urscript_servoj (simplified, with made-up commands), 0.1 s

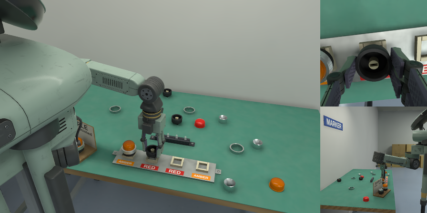R joints -52 101 85 135 79 85 -92, 547 -101 59, 0 -1 -100, 14 -99 1, 47. Torso joints 605. Base. Camera -114 -499 716, 74 41 -52, 49 -87 1
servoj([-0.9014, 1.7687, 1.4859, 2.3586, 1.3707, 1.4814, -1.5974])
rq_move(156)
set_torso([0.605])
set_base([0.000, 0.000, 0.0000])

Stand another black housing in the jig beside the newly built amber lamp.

servoj([-0.8993, 1.7657, 1.4944, 2.3587, 1.3788, 1.4775, -1.5976])
rq_move(176)
